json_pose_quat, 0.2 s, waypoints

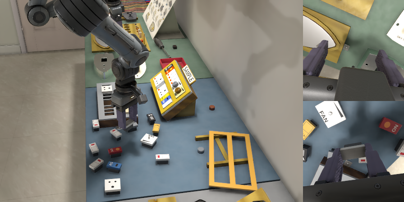R 218 -378 87, 0 0 -100, -80 -60 0, 43. L 292 357 151, 10 14 -99, 14 -98 -12, 94. Base. Camera 80 -1340 789, 19 82 -54, 97 -23 0
{"right": {"position": [0.218, -0.378, 0.087], "rotation": [0.001, 0.893, -0.450, 0.001], "gripper": 0.043}, "left": {"position": [0.292, 0.357, 0.151], "rotation": [0.066, -0.994, -0.065, -0.053], "gripper": 0.094}, "base": [0.000, 0.000, 0.000]}

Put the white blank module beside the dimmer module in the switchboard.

{"right": {"position": [0.184, -0.288, 0.088], "rotation": [-0.002, 0.742, -0.671, -0.003], "gripper": 0.031}}
